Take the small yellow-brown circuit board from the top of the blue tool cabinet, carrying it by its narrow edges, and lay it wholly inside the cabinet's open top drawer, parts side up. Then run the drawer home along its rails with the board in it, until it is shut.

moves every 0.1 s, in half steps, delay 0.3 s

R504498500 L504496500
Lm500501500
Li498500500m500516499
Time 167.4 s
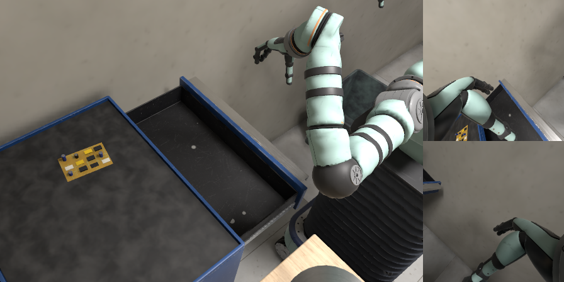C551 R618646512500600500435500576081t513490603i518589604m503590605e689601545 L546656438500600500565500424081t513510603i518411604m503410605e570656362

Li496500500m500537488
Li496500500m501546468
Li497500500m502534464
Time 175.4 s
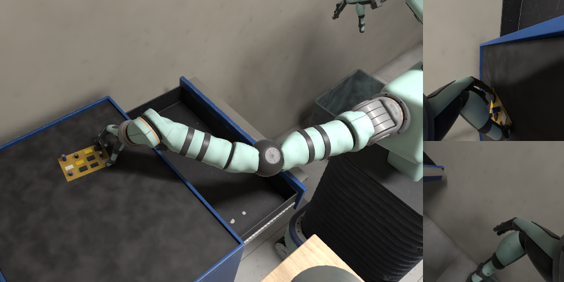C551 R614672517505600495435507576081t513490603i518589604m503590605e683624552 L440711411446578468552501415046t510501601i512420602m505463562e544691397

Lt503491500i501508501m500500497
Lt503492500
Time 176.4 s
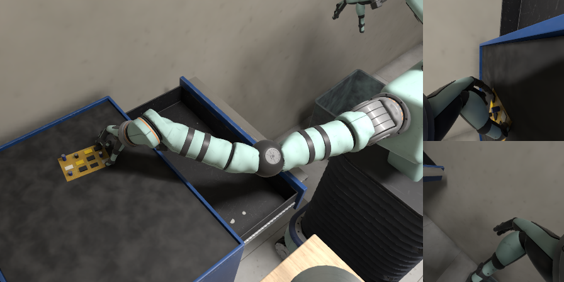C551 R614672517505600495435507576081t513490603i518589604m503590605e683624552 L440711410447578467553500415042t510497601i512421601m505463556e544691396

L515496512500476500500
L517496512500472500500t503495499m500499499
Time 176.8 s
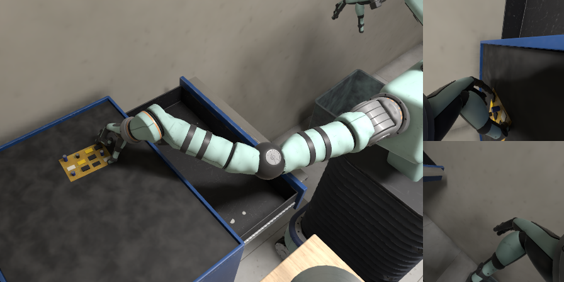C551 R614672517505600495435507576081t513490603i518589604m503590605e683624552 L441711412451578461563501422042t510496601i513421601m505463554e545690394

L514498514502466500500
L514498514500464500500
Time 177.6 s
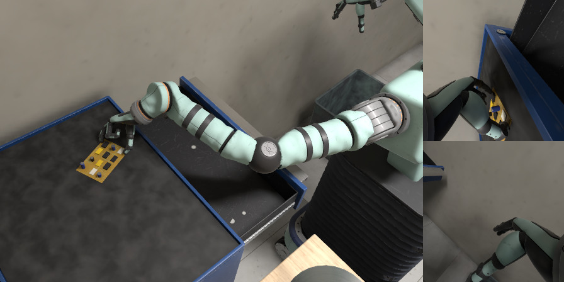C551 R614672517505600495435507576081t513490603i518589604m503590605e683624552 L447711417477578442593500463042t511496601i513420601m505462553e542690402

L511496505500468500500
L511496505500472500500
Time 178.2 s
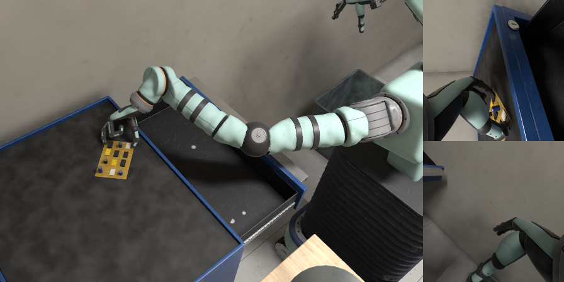C551 R614672517505600495435507576081t513490603i518589604m503590605e683624552 L450711420499578438600500499043t511496601i513420601m505462553e538691416

L504496500
hold
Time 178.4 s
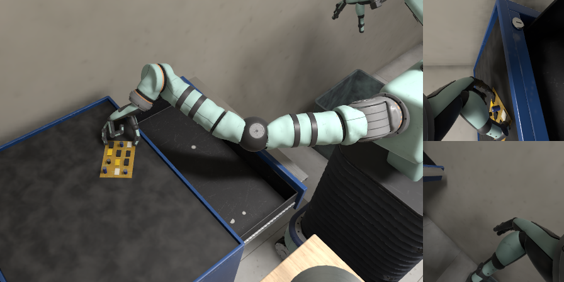C551 R614672517505600495435507576081t513490603i518589604m503590605e683624552 L451711420504579438600500508042t511496601i513420601m505462553e538691419

hold
Lt500497499i500507500
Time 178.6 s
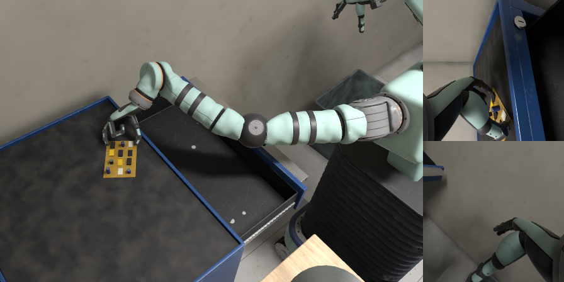C551 R614672517505600495435507576081t513490603i518589604m503590605e683624552 L451711420506578438599500511042t511496601i513420601m505462553e538691420

L504494499t500499500i500503500
L504490499t500501501i500499501
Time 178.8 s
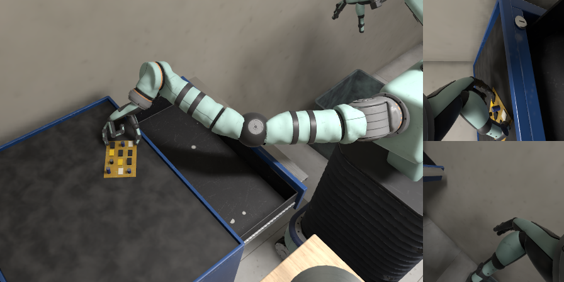C551 R614672517505600495435507576081t513490603i518589604m503590605e683624552 L451711420506578438599500511043t511496601i513420601m505462553e538691420

L504482499
L506468497504500500500m500500501
L507460493510500501500t501502500m500501504
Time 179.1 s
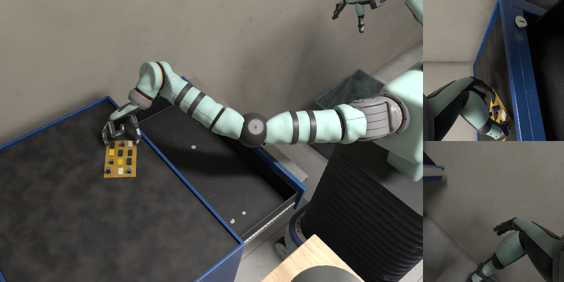C551 R614672517505600495435507576081t513490603i518589604m503590605e683624552 L451711420506578438599500510043t511497601i513421601m505462553e538691420

L506472483522500503500t501502500i500501501m500500505
L507488477532500504500t501503500m500500505
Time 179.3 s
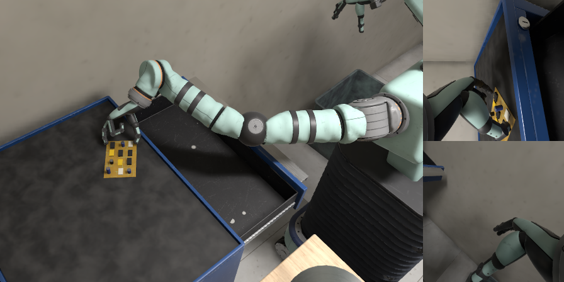C551 R614672517505600495435507576081t513490603i518589604m503590605e683624552 L451708420506579439599500510044t511497602i513419602m505462553e538689420

L507494473534500504500m500500505
L507494473536500504500i500501500m500501504
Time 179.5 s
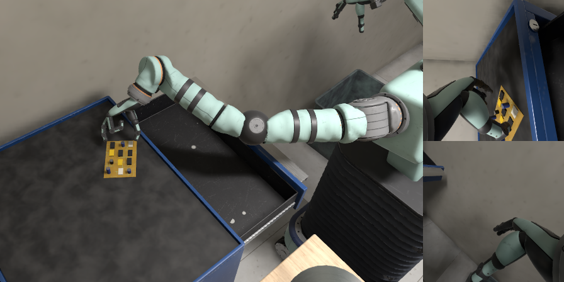C551 R614672517505600495435507576081t513490603i518589604m503590605e683624552 L451705419505584445599500510045t512499602i513419602m505463556e538688417

L507494475536500502500
L507494475536500502500
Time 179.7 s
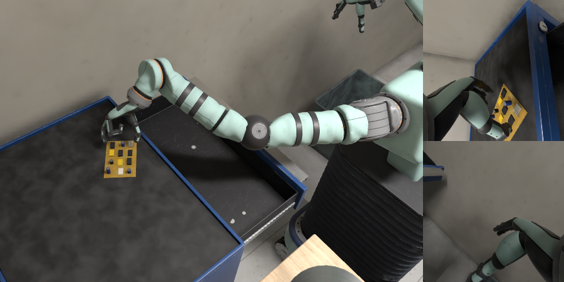C551 R614672517505600495435507576081t513490603i518589604m503590605e683624552 L451705416504590457599501510046t512500602i513420603m505463559e539688412

L507496475536500504500m500500501
L507494475536498504500e515498462
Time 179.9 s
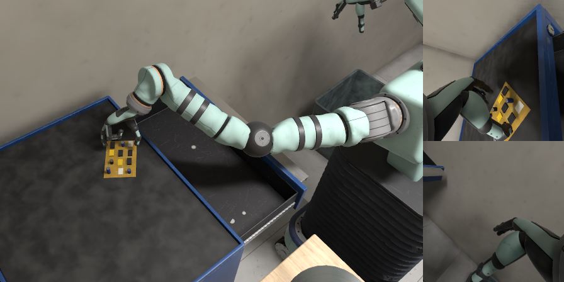C551 R614672517505600495435507576081t513490603i518589604m503590605e683624552 L452705414503595469599500510046t512500602i513421603m505463562e540688408

L507494477530498504500
L506494481522500503500
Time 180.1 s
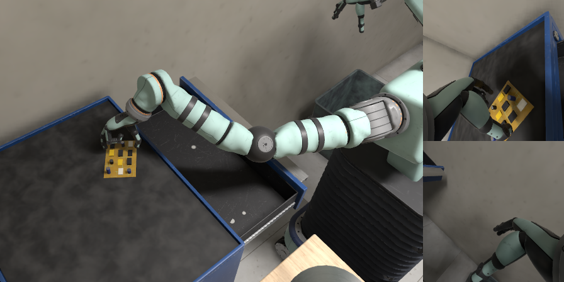C551 R614672517505600495435507576081t513490603i518589604m503590605e683624552 L452705411501598483599501510046t512501602i513421603m505464562e541688403

L505498491514500502500
hold
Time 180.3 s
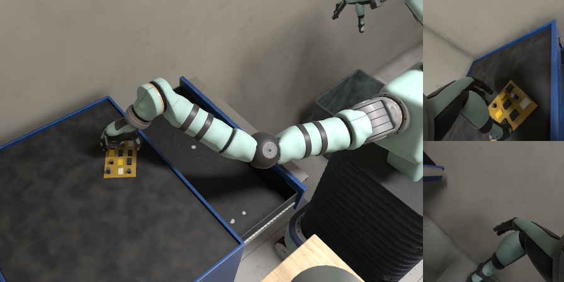C551 R614672517505600495435507576081t513490603i518589604m503590605e683624552 L452705409500600495599501511046t512501602i513421603m505463562e543688399

L506496501
hold
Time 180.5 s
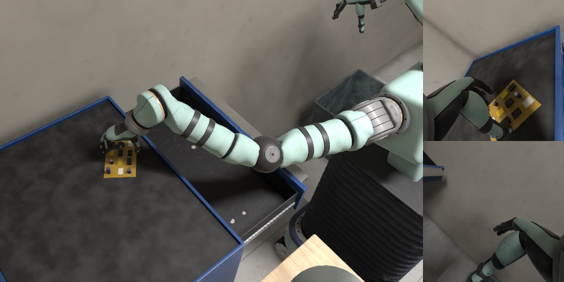C551 R614672517505600495435507576081t513490603i518589604m503590605e683624552 L452705408499600501599501511046t512501602i513421603m505463562e544688398

hold
L502508498
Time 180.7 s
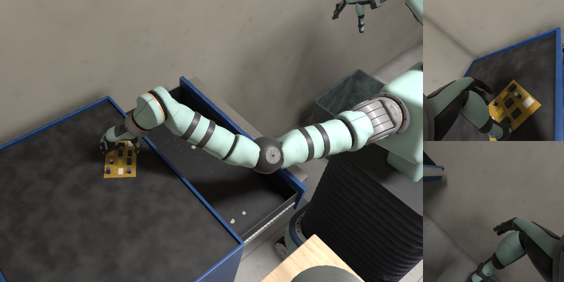C551 R614672517505600495435507576081t513490603i518589604m503590605e683624552 L452705408499600501599501511046t512501602i513421603m505463562e544688397

L500518498
L500520500
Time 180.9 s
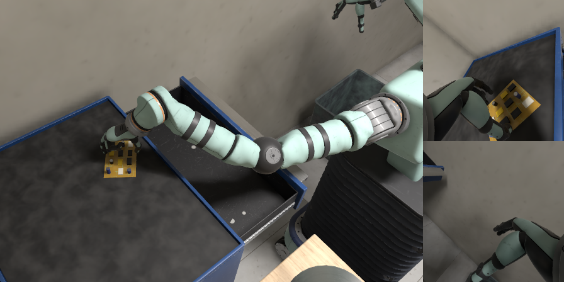C551 R614672517505600495435507576081t513490603i518589604m503590605e683624552 L452705408499600501599501511046t512501602i513421603m505463562e544688397

L502518500
L504518500500502500500
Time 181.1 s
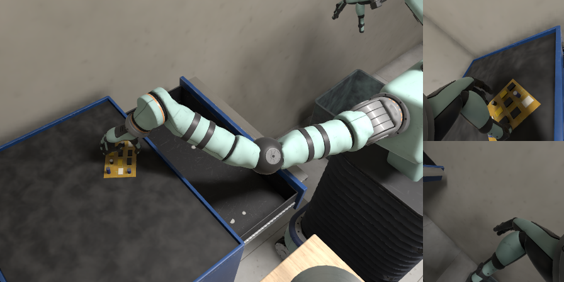C551 R614672517505600495435507576081t513490603i518589604m503590605e683624552 L452707408499600501599501511046t512501602i513421603m505463562e544689397

L504516500
L504508499
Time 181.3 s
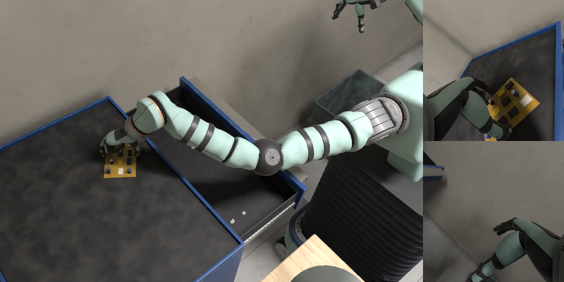C551 R614672517505600495435507576081t513490603i518589604m503590605e683624552 L452710408499600501599501511046t512501602i513421603m505463562e544690397

hold
hold
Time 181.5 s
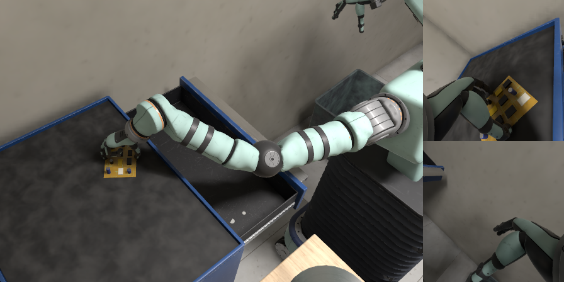C551 R614672517505600495435507576081t513490603i518589604m503590605e683624552 L452711408499600501599501510046t512500602i513421603m505463562e544691397

Lt500500498i500504497
Lt500497498i500503499
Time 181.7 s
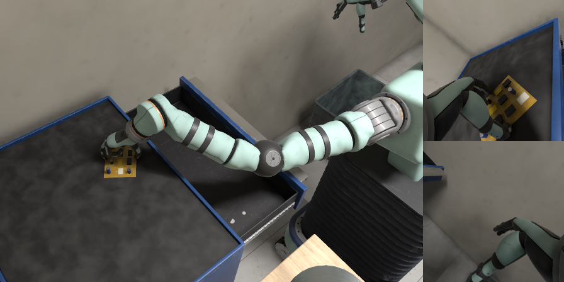C551 R614672517505600495435507576081t513490603i518589604m503590605e683624552 L452711408500600501599500510045t513499602i513420603m505463562e544691397

L502508500t500494500i500506501m500500499
L502506500t500492501i500508502m500500497
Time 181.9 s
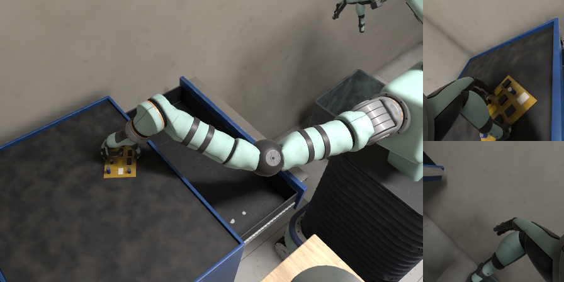C551 R614672517505600495435507576081t513490603i518589604m503590605e683624552 L452711408500600501599500510045t513500601i513421602m505463562e544691397

hold
Lt501493500i501509500m500500497
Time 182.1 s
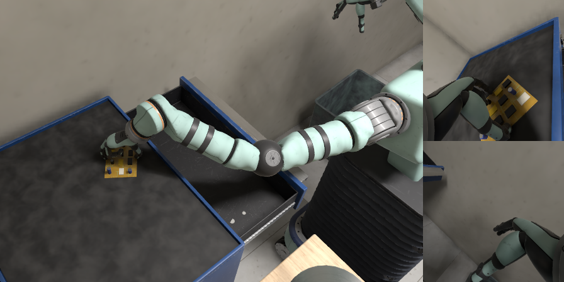C551 R614672517505600495435507576081t513490603i518589604m503590605e683624552 L452711408500600501599500510044t512499600i512421601m505463562e544691397

Lm500500497
hold
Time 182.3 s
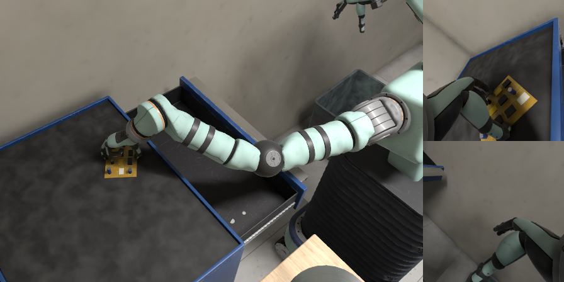C551 R614672517505600495435507576081t513490603i518589604m503590605e683624552 L452711408500600501599500510043t512498601i512421602m505463560e544691397

Lm500500497
Lt500493499i501512500
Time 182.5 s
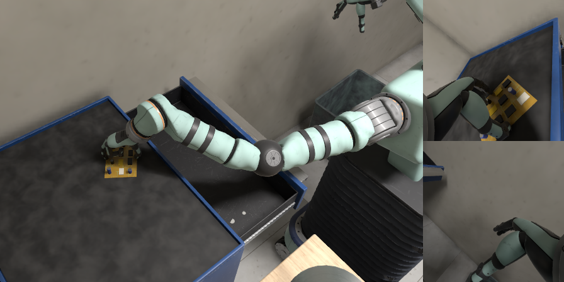C551 R614672517505600495435507576081t513490603i518589604m503590605e683624552 L452711408500600501599500510043t513497602i513421602m505463558e544691397

L500506500t500490499i501515500m500500498
L500502500m500500498
L498500500m500500498
L500496500i501516499m500499498
